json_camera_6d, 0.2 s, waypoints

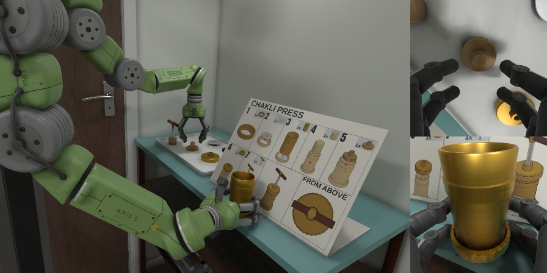R 92 172 752, 53 -4 84, 83 21 -52, 52, tips 18 -32 146, 18 36 146, -18 43 146, -18 -39 146. L -50 7 1162, -5 95 29, 100 4 5, 46, tips 19 31 146, 18 -31 146, -18 -31 147, -18 31 146. Base. Camera 411, 5 -95 -29
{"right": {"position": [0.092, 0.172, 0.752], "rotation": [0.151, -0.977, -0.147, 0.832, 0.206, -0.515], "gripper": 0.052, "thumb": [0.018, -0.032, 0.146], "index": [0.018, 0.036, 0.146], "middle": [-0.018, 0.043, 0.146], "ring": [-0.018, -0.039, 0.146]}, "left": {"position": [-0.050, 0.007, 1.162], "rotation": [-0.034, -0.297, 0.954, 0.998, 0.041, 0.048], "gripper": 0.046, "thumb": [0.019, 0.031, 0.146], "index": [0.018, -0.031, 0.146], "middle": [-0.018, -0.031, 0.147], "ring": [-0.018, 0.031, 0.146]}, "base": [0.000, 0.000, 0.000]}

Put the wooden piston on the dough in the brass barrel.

{"right": {"position": [0.092, 0.172, 0.751], "rotation": [0.151, -0.977, -0.152, 0.832, 0.209, -0.515], "gripper": 0.037, "thumb": [0.018, 0.000, 0.134], "index": [0.017, -0.012, 0.125], "middle": [-0.019, -0.008, 0.128], "ring": [-0.019, 0.008, 0.129]}, "left": {"position": [-0.051, 0.017, 1.165], "rotation": [-0.033, -0.296, 0.955, 0.998, 0.041, 0.047], "gripper": 0.038, "thumb": [0.019, 0.028, 0.146], "index": [0.018, -0.026, 0.146], "middle": [-0.018, -0.027, 0.147], "ring": [-0.018, 0.027, 0.146]}, "base": [0.000, 0.000, 0.000]}
